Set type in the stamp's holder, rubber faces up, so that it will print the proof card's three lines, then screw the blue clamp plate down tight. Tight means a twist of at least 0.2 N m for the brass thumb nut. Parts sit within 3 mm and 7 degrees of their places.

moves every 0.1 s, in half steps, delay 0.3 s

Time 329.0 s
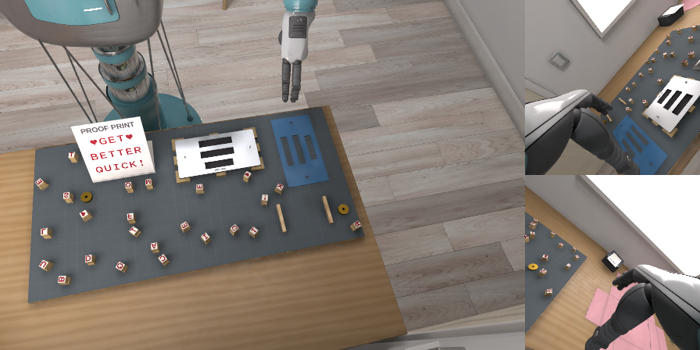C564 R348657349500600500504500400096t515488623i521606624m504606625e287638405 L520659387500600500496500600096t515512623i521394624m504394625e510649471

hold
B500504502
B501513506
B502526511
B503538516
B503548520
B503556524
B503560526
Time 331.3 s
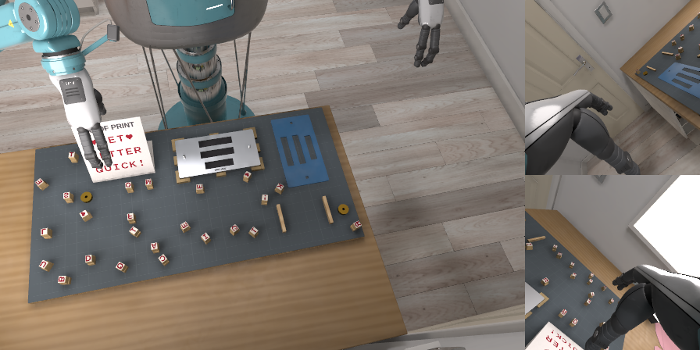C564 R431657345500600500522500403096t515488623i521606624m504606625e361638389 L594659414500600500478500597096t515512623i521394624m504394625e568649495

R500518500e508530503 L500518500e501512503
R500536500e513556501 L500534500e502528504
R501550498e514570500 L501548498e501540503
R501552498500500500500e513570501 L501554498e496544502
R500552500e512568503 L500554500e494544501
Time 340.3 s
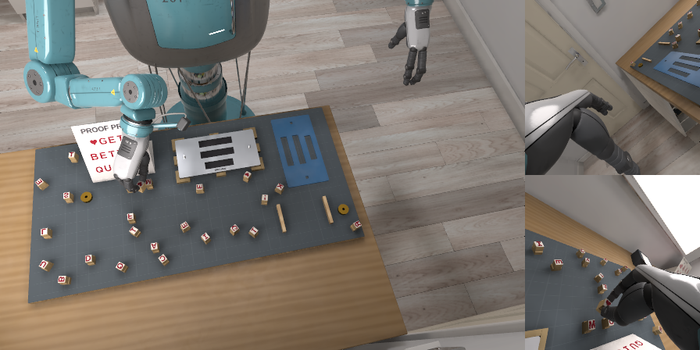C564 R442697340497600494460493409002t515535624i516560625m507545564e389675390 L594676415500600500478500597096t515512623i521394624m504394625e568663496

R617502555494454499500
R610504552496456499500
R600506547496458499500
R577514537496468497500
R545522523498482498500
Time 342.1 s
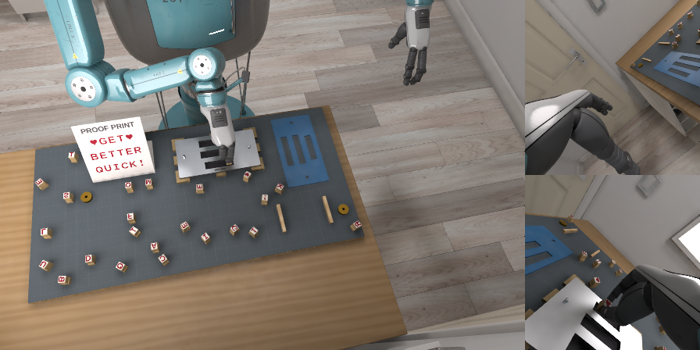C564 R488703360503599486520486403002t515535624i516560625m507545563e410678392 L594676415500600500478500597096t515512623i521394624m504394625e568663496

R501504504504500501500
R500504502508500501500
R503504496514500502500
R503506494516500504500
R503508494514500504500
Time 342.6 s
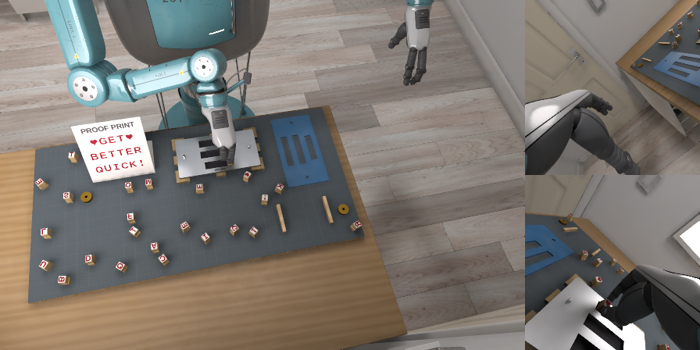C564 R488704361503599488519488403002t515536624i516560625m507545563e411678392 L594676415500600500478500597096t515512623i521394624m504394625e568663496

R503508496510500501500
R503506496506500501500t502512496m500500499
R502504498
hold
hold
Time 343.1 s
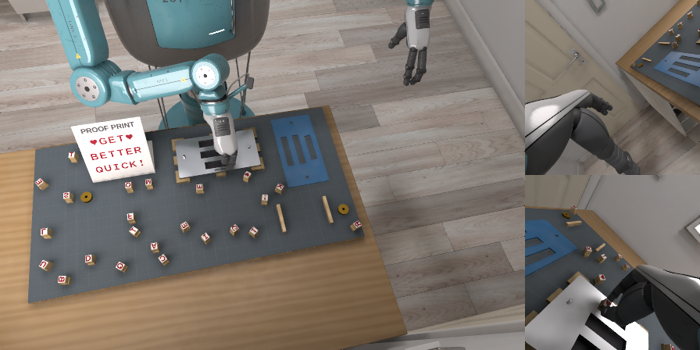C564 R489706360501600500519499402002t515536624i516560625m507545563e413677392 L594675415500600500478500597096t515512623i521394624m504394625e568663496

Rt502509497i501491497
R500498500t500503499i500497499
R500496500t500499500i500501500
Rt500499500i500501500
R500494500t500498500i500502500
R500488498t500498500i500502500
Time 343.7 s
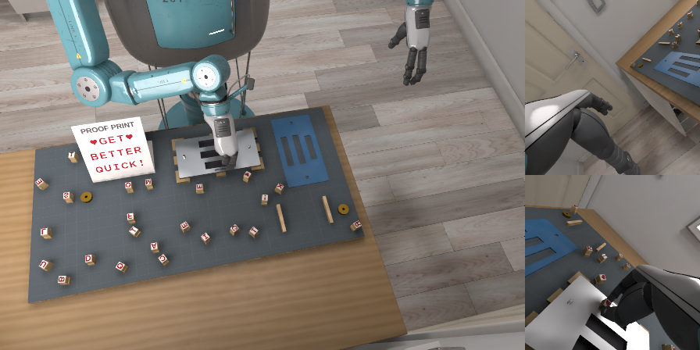C564 R489706360501600500519500402003t515535624i516561625m507545563e414677391 L594676415500600500478500597096t515512623i521394624m504394625e568663496

R503476494500498500500t500497500i500503500
R506470485500492500500t500496500i500502500m500500502
R516476456500480500500i499500500m500497504
R527486423500466500500m500498507
R535494398500454500500m500500505e498452443
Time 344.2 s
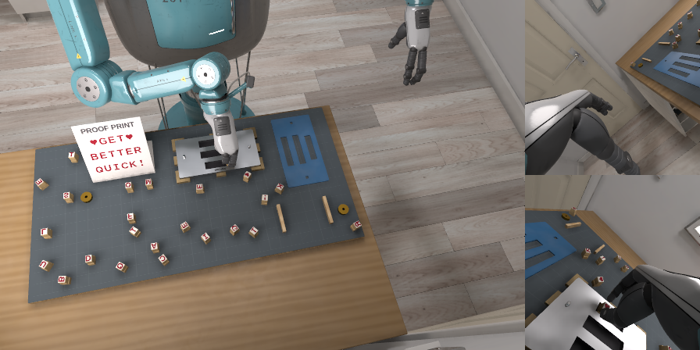C564 R489703360501600500519500402008t515532624i516564625m507545563e414676391 L594675415500600500478500597096t515512623i521394624m504394625e568663496

R539498384500446500500m500500504
R542498377500442500500
R542500379500442500500i500501500m500500502
R538504394498452498500i500501500m500500502
R528510417498462498500m500500502
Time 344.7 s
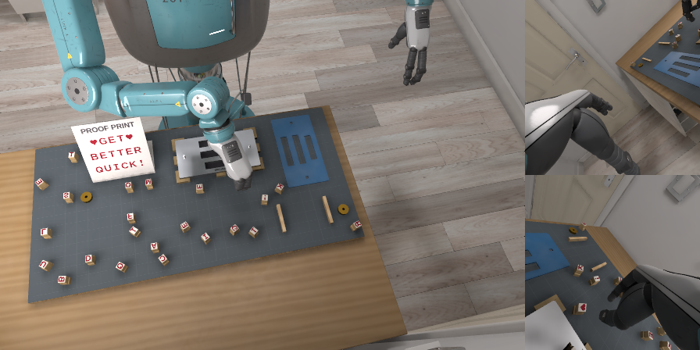C564 R497699339500600500550501413010t515529624i515565625m507543569e415666379 L594676415500600500478500597096t515512623i521394624m504394625e568663496

R515514452498478498500i500499500m499500502
R507512479498490498500i500499500m499500502e515480494
Rm500501502
hold
R500502500m500501501
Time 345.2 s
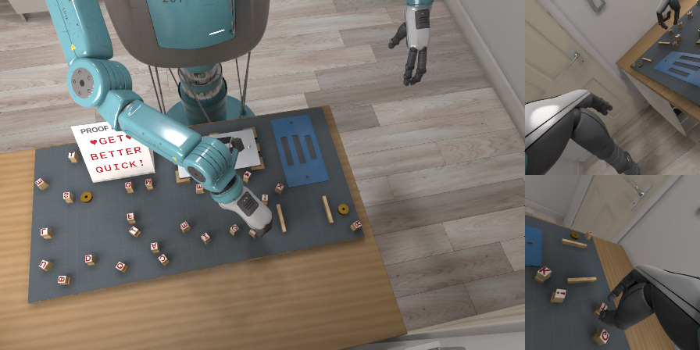C564 R505701316499600501579501439010t515529624i515566625m507543572e427652371 L594676414500600500478500597096t515512623i521394624m504394625e568663496

hold
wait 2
R498502498500502500500
R497504495500504500500
R497508495
R498510498
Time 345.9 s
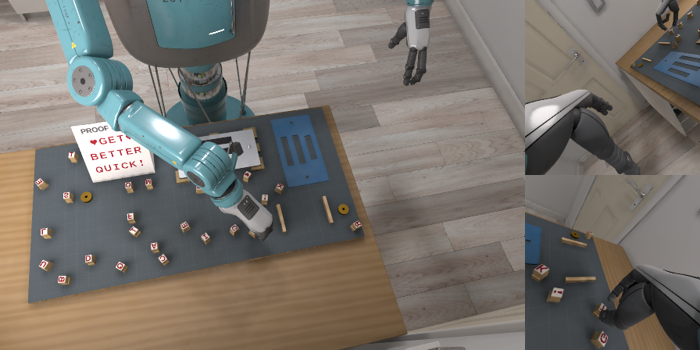C564 R505702315500600500580500440010t515529624i515565625m506544574e427650371 L594676415500600500478500597096t515512623i521394624m504394625e568663496

R500516500e501496496
R500520500e501494496
R498518498e501494496
R500510500
R500504500
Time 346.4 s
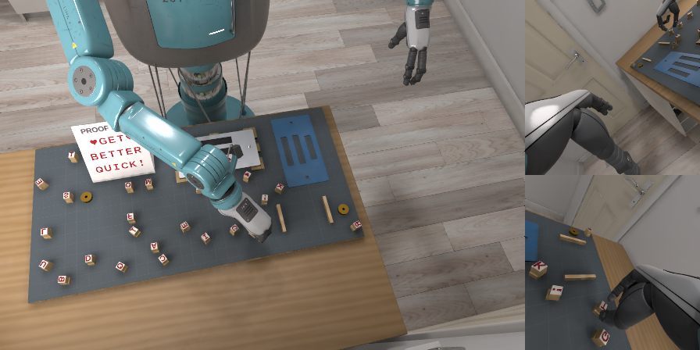C564 R505704314500600500579500438010t515529624i515565625m506544574e427650371 L594676415500600500478500597096t515512623i521394624m504394625e568663496

hold
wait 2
Rt500505500i500495500
hold
Ri500494500
Ri500497499
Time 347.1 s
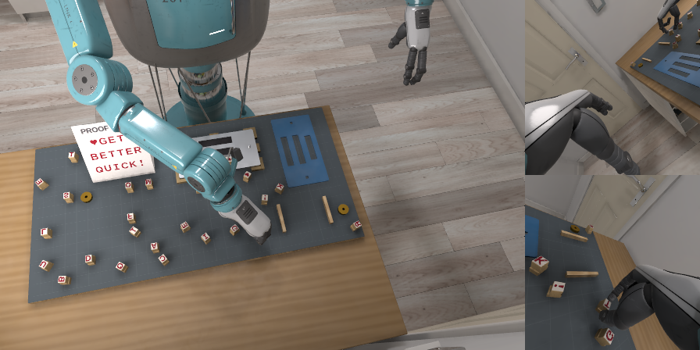C564 R505707314500600500579500438010t515529624i515565625m506544574e427650370 L594675415500600500478500597096t515512623i521394624m504394625e568663496

Rt500506498i501493498m500500498
Rt501512496i502489496m500500497
R500496500t501513496i502488496m500500497
R500486500i502488496m500500497
R500472500m500500497
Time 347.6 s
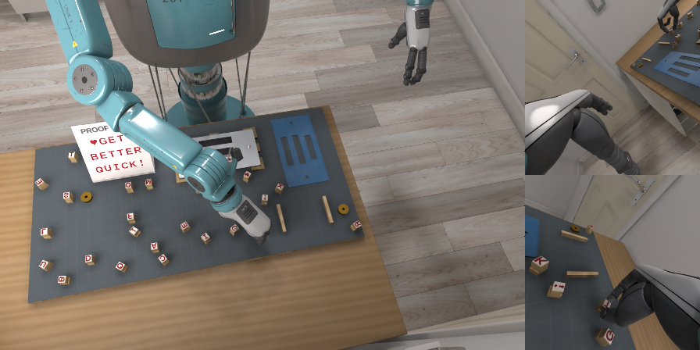C564 R505707314500600500579500438004t515533624i516560625m506544574e427650370 L594675415500600500478500597096t515512623i521394624m504394625e568663496

R500460500500498500500i502488496m500500497
R497458506502490500500m500500497
R493466517502474502500
R488480531502454502500m500500497
R482492542501436504500
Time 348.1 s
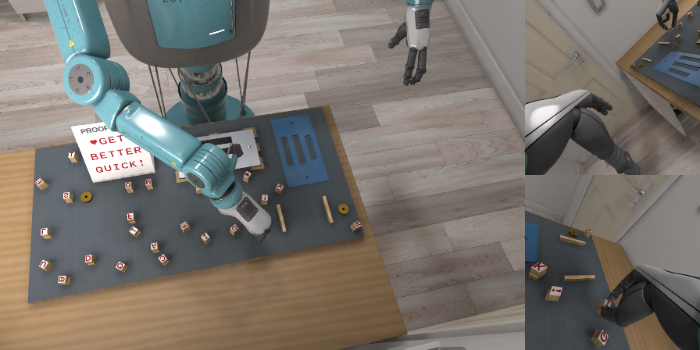C564 R505702314500600500579500439003t515534624i516559625m506544569e426648369 L594675415500600500478500598096t515512623i521394624m504394625e568663496

R479498549503426505500
R478500551503422505500t502513496m500500497
R478500551501420504500
R478500551501418504500
R478500553501420506500
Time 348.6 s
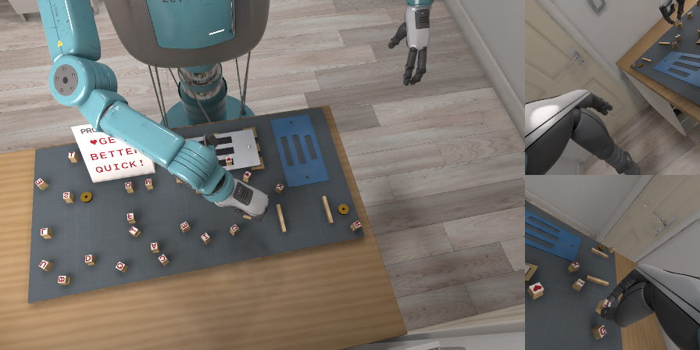C564 R501697323497600500598503478003t515534624i516559625m506544566e421648367 L594675415500600500478500598096t515512623i521394624m504394625e568663496

R480500554499420506500
R478502553499420504500
R478500553499420504500e520484499
R478500553499420506500
R478500553497420506500
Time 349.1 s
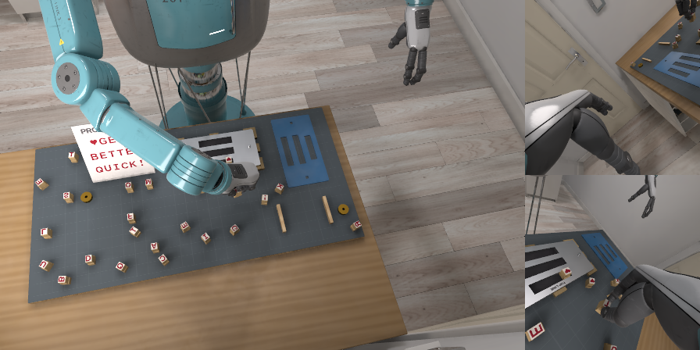C564 R495697336494600496587507548003t515534624i516559625m507544563e423646367 L594676415500600500478500597096t515512623i521394624m504394625e568663496

R478502555497420504500
R476502553498420502500
R477504549498424502500e502494498
R479508546495432503500e499488496
R483514536498448502500
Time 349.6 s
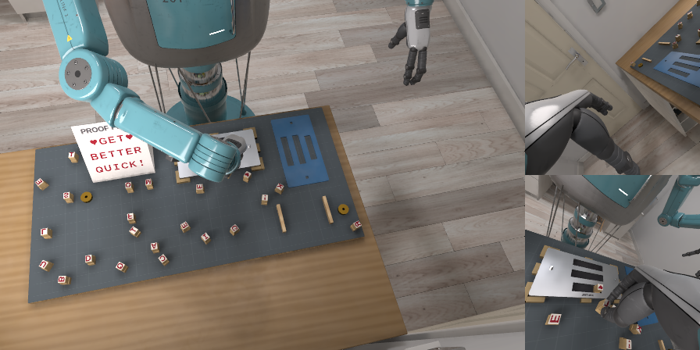C564 R490697350497599490533511594003t515534624i516559625m507544563e427644367 L594676415500600500478500597096t515512623i521394624m504394625e568663496

R489522523500468500500
R495524509500484500500
R499518504
R500510500
R500504500
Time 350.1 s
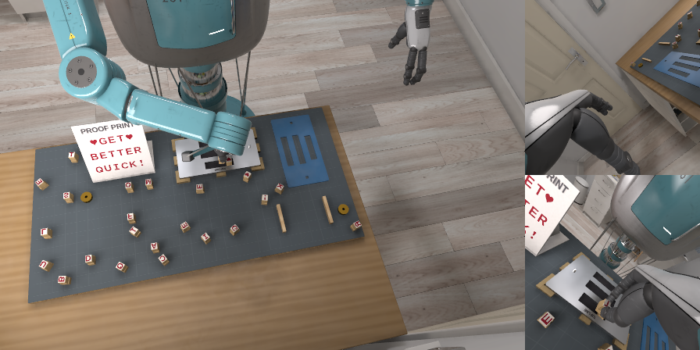C564 R485700360503599486481514597002t515534624i516559625m507544563e427644367 L594675415500600500478500598096t515512623i521394624m504394625e568663496

hold
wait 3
R502500498500502500500
R506502499500504500500
R510504499500506500500e508492499
R510506499e508490499
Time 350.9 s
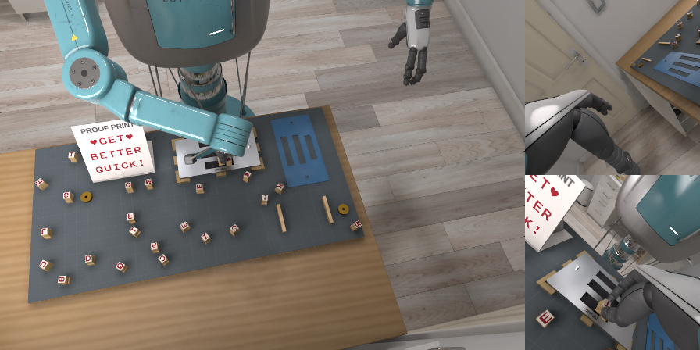C564 R485702360503599486479514597002t515534624i516559625m507544563e428645368 L594676415500600500478500597096t515512623i521394624m504394625e568663496

R506506499e504490499
R502504502e500494498
R499502504502500500500e500492498
R500502502508500501500e510492501
R503504496514500502500e525492506
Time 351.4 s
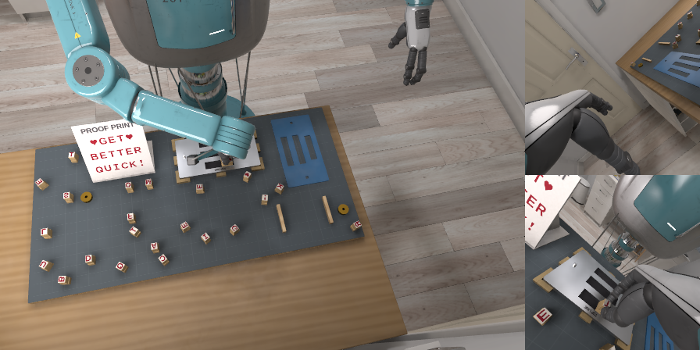C564 R487703360503599486482514597002t515534624i516559625m507544563e429643368 L594676415500600500478500597096t515512623i521394624m504394625e568663496

R503506494516500502500
R503508494514500504500
R503508496510500503500
R504506499506500501500
R502504498
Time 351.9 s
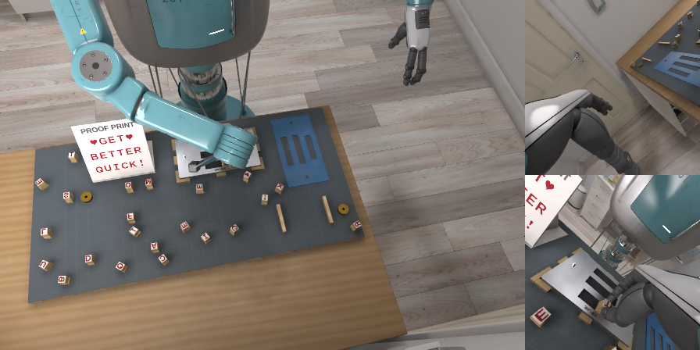C564 R487704360501600495482506598003t515534624i516559625m507544563e433641369 L594676415500600500478500597096t515512623i521394624m504394625e568663496

hold
hold
Rt503512496i502489496m500501500
Rt501506498i501495498
R500498500t499500500i499500500m500499500
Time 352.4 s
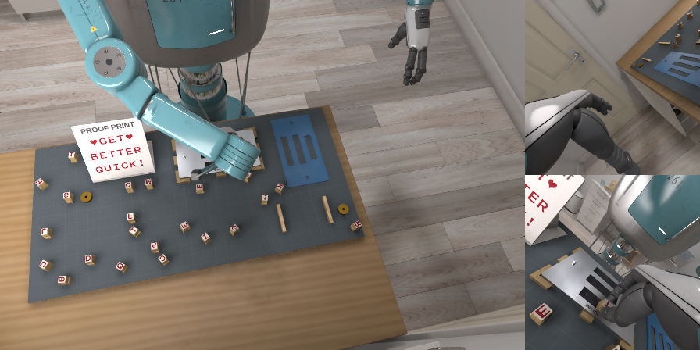C564 R488706360500600500482500598002t515534624i516559625m507544563e438641371 L594675415500600500478500598096t515512623i521394624m504394625e568663496

R500496500t499499500i499501500m500499500
R500496500t500498500i500501500
R500494500t500498500i500502500
R500488500t500497500i500503500e497488493
R499478496500504500500e490480486
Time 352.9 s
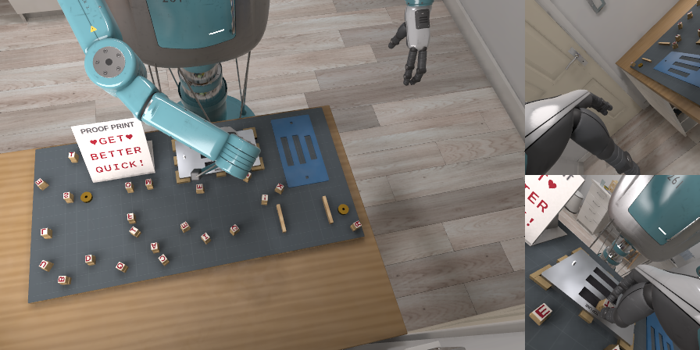C564 R488705360500600500482500598004t515533624i515561626m507544563e438641371 L594675415500600500478500597096t515512623i521394624m504394625e568663496

R494470487500510498500m500500502e479480481
R481476467501526494500t500499500m500499507
R470486445501542490500i500501500m500500506
R458496427500556486500m500500504
R453500418498564484500m500500502
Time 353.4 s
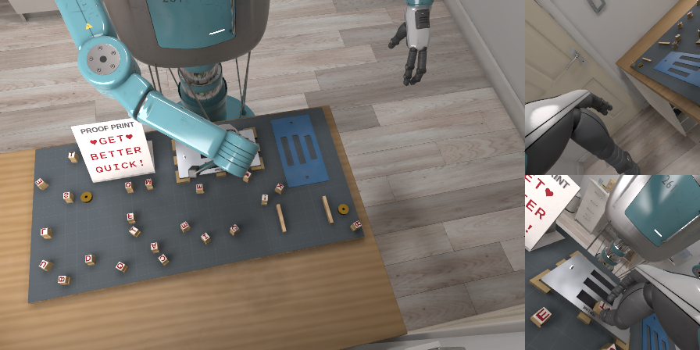C564 R487701359501600499485501599009t515530624i515564625m507544563e435638368 L594676415500600500478500597096t515512623i521394624m504394625e568663496

R452500414496568483500m500500502
R452500414494568485500m500500502
R452500414492568487500m500500502
R453502416490566486500m500500502
R460508430492558489500m500500502
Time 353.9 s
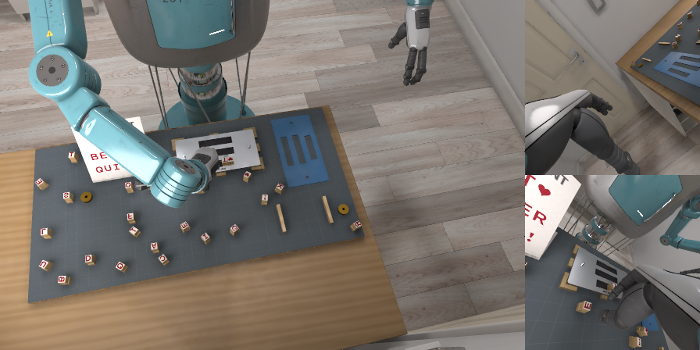C564 R477699340512599495535500594010t515529624i516565626m507543570e415640363 L594675415500600500478500598096t515512623i521394624m504394625e568663496

R470514445493544491500m499500502
R483514467495526495500
R492512487496512497500
hold
R500502500
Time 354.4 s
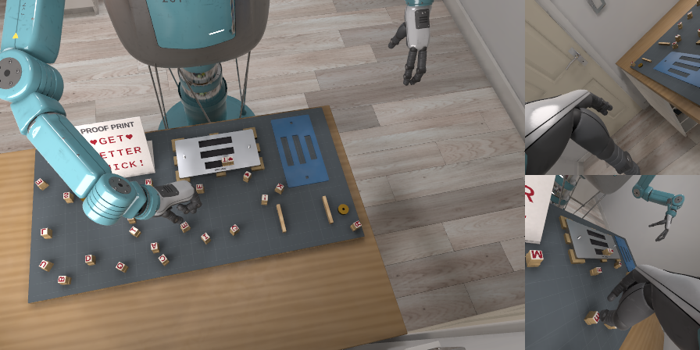C564 R467701320515597481578500562010t515529624i516565626m507543573e397643363 L594675415500600500478500597096t515512623i521394624m504394625e568663496

hold
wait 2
R503502496
R505504493500502502500
R505508493
R501512496500500500500
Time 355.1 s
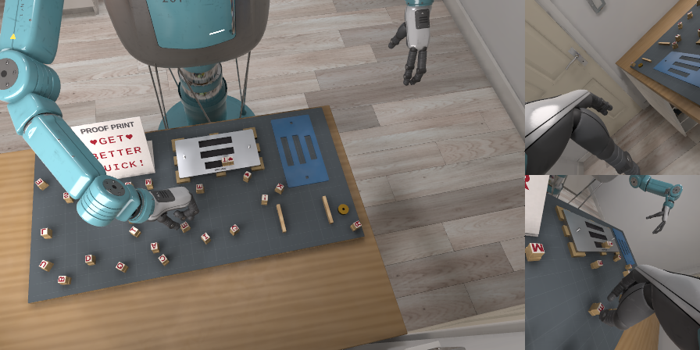C564 R465702318515597479581500558010t515529624i516565626m506543574e396644364 L594675415500600500478500597096t515512623i521394624m504394625e568663496

R498516500
R500518502
R500518500
R500512500
hold
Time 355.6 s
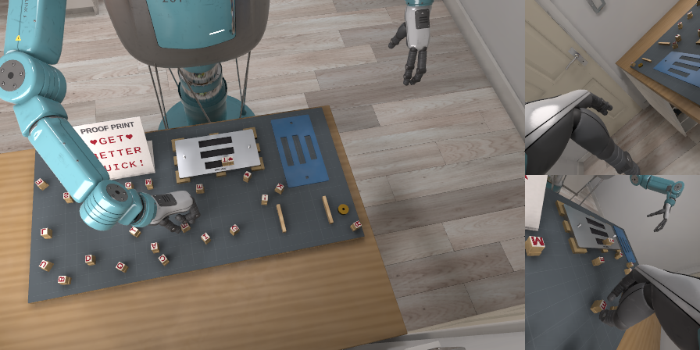C564 R466705317515597479582500558010t515529624i516565626m506543574e398644364 L594675415500600500478500598096t515512623i521394624m504394625e568663496

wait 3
Rt500502500i500497500
Rt500504500i500495500
Rt500504500i500495500
Rt500504500i500496500
Rt500503499i500496499
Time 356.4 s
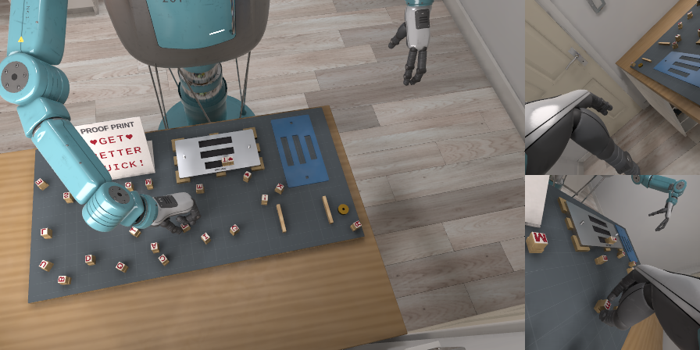C564 R466707317515597479582500558009t515530624i516565626m506543574e399646364 L594675415500600500478500597096t515512623i521394624m504394625e568663496

Rt501507498i501491497m500501498
Rt501512496i502487495m501500497
hold
Rt501513496m500500497
R500492500m500500497
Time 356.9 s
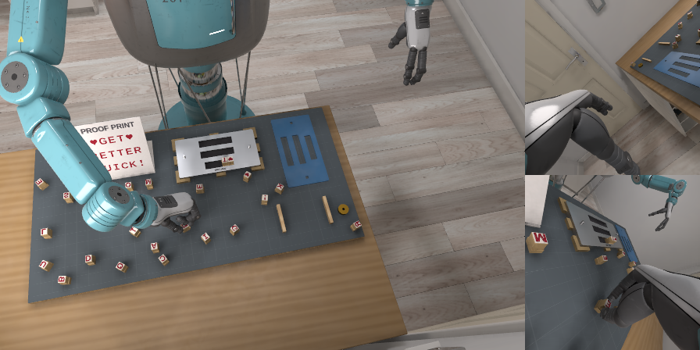C564 R466707317515597479582500558003t515533624i516559625m506543573e399646364 L594676415500600500478500597096t515512623i521394624m504394625e568663496

R500480500m500500497
R502464500500502500500m500500497e485480494
R504456503500506500500e477478493
R506462513500518498500m500500497e458486500
R510474528500536498500e442496510
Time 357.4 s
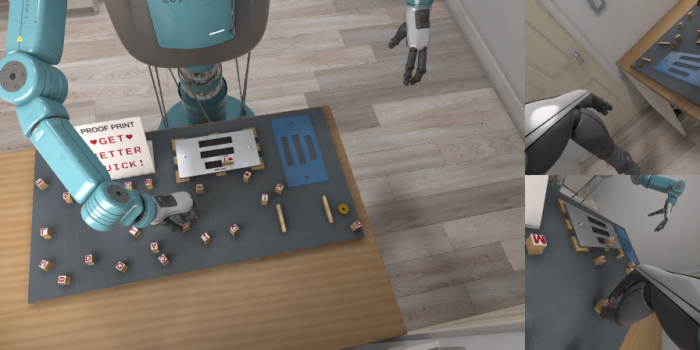C564 R466705317515597479582500558002t515534624i516559625m507544569e398645364 L594676415500600500478500597096t515512623i521394624m504394625e568663496

R512488540503552496500m500500497e433500517
R517496549503562494500e437502517
R521502553501568494500e450516521
R525500554501568494500m500501499e471544530
R524500556501570494500e491562533
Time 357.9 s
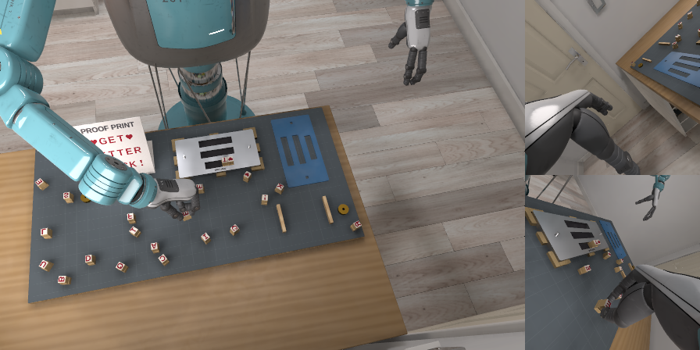C564 R468697322510597476593499536002t515534624i516559625m507544565e387642365 L594675415500600500478500598096t515512623i521394624m504394625e568663496

R522500556499576494500e512568532
R524498556497582493500e534570531
R526498556495586493500e560570531
R526498558495586493500
R526498558495584495500
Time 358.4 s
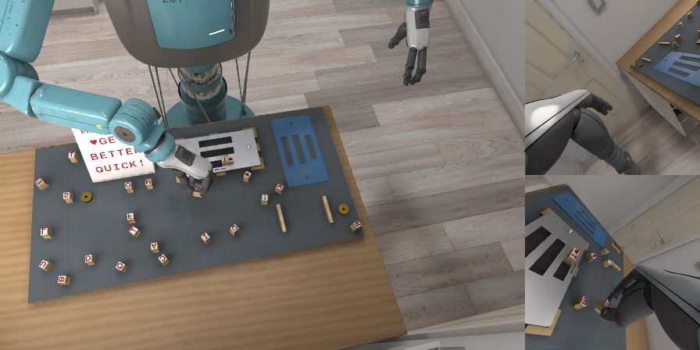C564 R473698336498597474597495475003t515534624i516559625m507545563e381653372 L594676415500600500478500597096t515512623i521394624m504394625e568663496

R524500558494582497500
R523506554494576499500
R520512545494564501500
R512520530496542501500
R506524517498522502500
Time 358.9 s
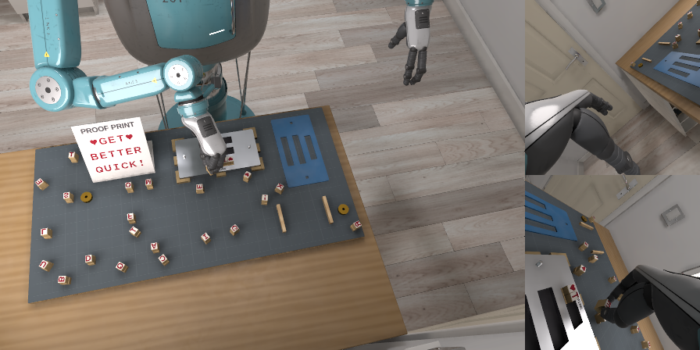C564 R479697351485596477552488416003t515534624i516559625m507545563e401670381 L594675415500600500478500597096t515512623i521394624m504394625e568663496

R501520506
R502512500e502498498
hold
hold
hold
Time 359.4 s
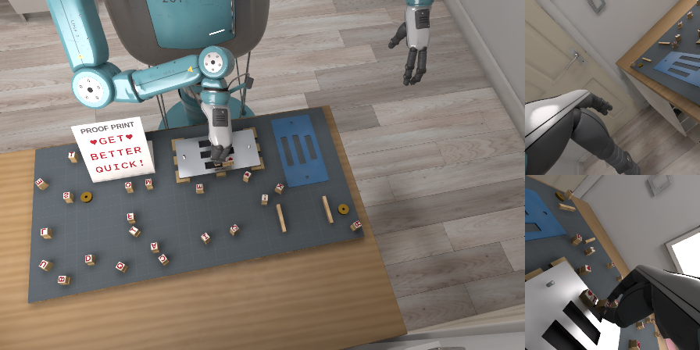C564 R481701358478596481521486403003t515534624i516559625m507545563e415675388 L594675415500600500478500598096t515512623i521394624m504394625e568663496

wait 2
R500502500
R502506502500504498500
R502508502499506496500
R502508502
R502508502
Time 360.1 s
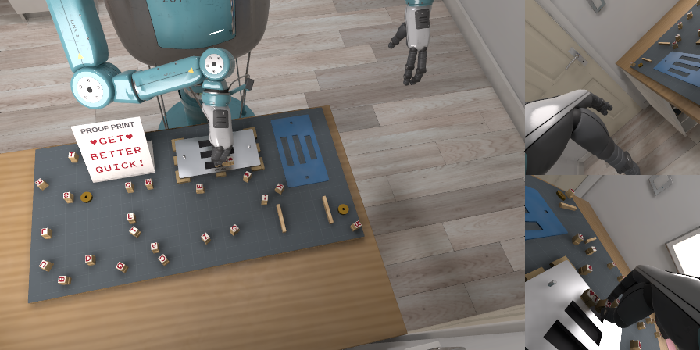C564 R481702358478596481521486403003t515534624i516559625m507545563e415674388 L594675415500600500478500597096t515512623i521394624m504394625e568663496

R502506502502500500500
R502502502506500503500
R500502500512500504500
R503506496516500502500
R503508494516500502500
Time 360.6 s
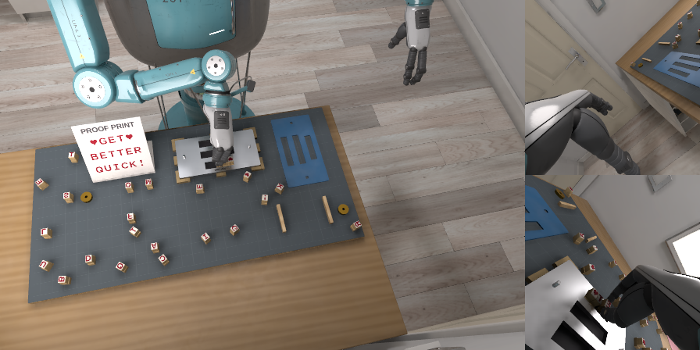C564 R482704359479596482519486403003t515534624i516559625m507545563e415675389 L594675415500600500478500597096t515512623i521394624m504394625e568663496

R505508497512500502500
R505506497508500501500
R502506498
hold
hold
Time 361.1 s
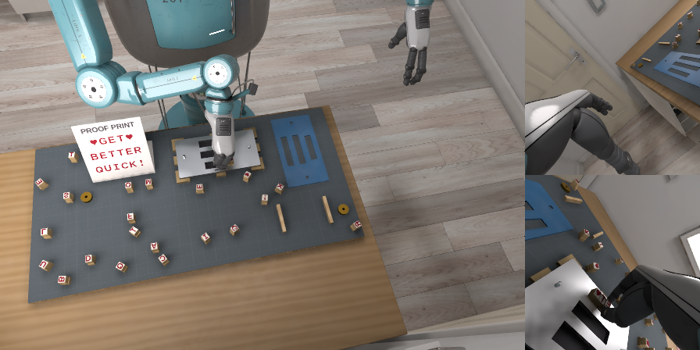C564 R483706359477597493519498402003t515534624i516559625m507545563e417675389 L594676415500600500478500597096t515512623i521394624m504394625e568663496

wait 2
R500500500t501508498i501493498
R500498500t500502500i500498500
Rt500499500i500501500
R500496500t500499500i500501500
R500492500t500498499i500502499
R500486498t500498500i500502500
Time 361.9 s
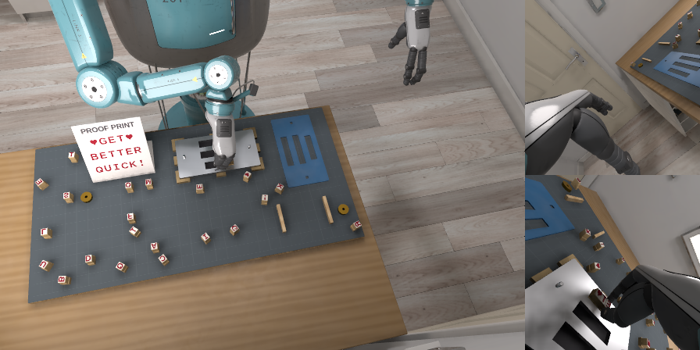C564 R483706358476597494519499402004t515533624i516560625m507545563e418675389 L594676415500600500478500597096t515512623i521394624m504394625e568663496

R501478494500504498500t500498500i500502500
R504470484501510496500m500500502
R510474457502528486500t501498500i500502500m500500504
R514484429501546476500m500499504e530480486
R518494406499562467500m500499507e529464470
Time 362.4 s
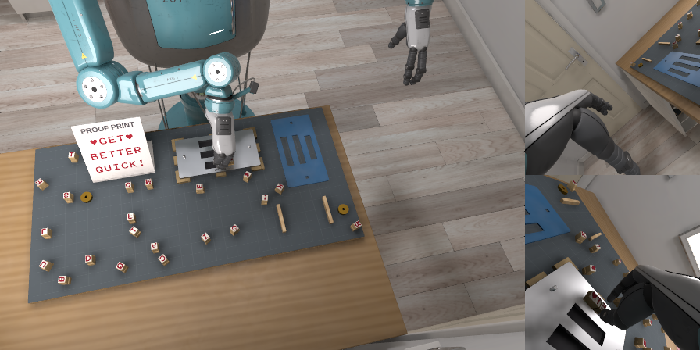C564 R483702358477597495517498401008t514531624i516563625m507545563e418674388 L594675415500600500478500597096t515512623i521394624m504394625e568663496

R522496392493572463500e531448456
R522498388488576460500m499501504e535438455
R524502392483574463500m499500502e542434462
R521506408482564469500m500500502e548438475
R517512428483552477500m500500502e548450487
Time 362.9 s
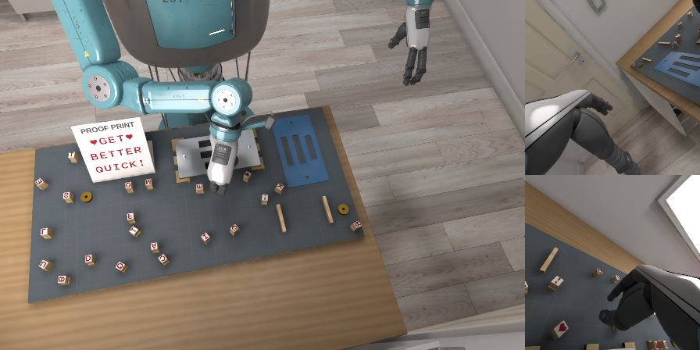C564 R488699336501600499467499406010t515529624i516565625m507543571e426666382 L594676415500600500478500597096t515512623i521394624m504394625e568663496

R508512457488530486500m500500502e533468495
R503510480493512495500e512486498
R501506494496504497500e502496498
hold
hold
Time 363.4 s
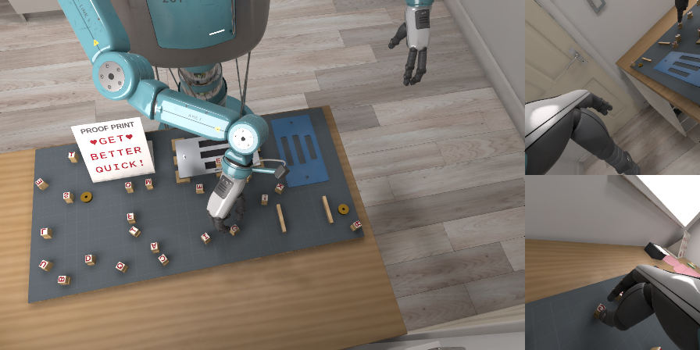C564 R493702317518597483429500430010t515529624i516565625m506543574e437652376 L594675414500600500478500597096t515512623i521394624m504394625e568663496

hold
hold
R502508502500502500500
R504514503
R504518501500502500500e510492503
R502520500e508490499
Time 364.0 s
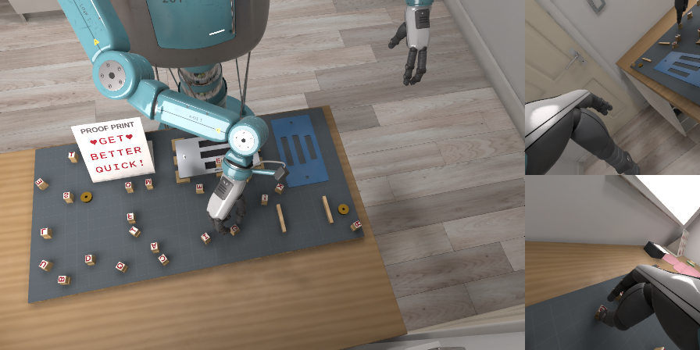C564 R493702316518597481428500431010t515529624i516565625m506543574e438652376 L594675415500600500478500597096t515512623i521394624m504394625e568663496

R500516500e504494499
R500512500e502498498
hold
hold
hold
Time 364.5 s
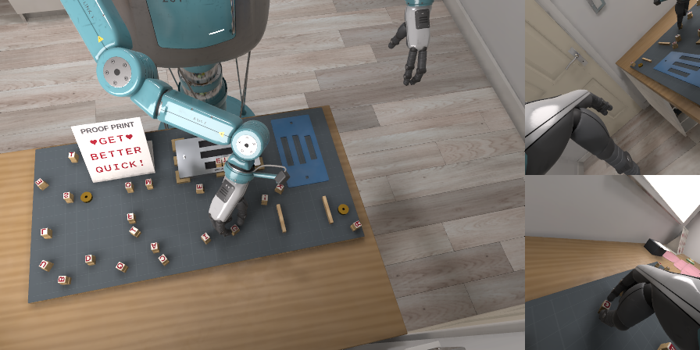C564 R494707317518597481427500432010t515529624i516565625m506543574e440651377 L594676415500600500478500597096t515512623i521394624m504394625e568663496

Rt500504500i500496500
hold
Ri500496500
Rt500503500i500496500
Rt500501500i500498500
Rt500505499i501494498m500500498
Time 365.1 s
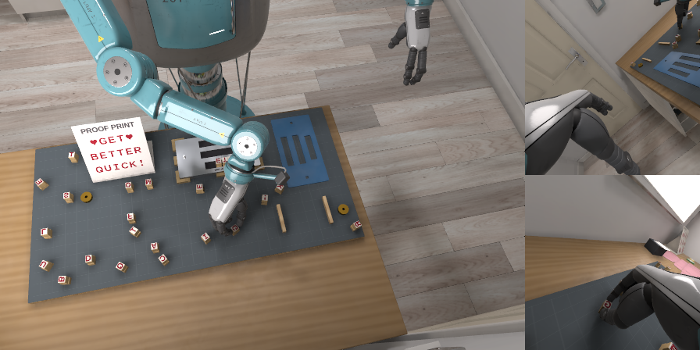C564 R494707317518597481427500432005t515532624i516561625m506543574e440650377 L594675415500600500478500597096t515512623i521394624m504394625e568663496

Rt501510497i502489496m500500497
Rt501512496i502489496m500500497
R500494500t501513496i501489496m500500497
R500486500m500500497
R498472500m500500497e490484484
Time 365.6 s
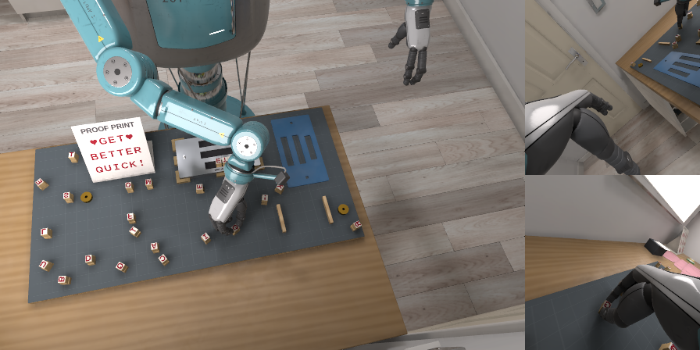C564 R494707317518597481427500432003t515533624i516559625m506544572e440650377 L594675415500600500478500597096t515512623i521394624m504394625e568663496

R498458502m500500497e485474478
R494456515500490502500e462480468
R485468536497472504500m500500497e432504470
R473482559495456505500
R466492578495444505500m500500497
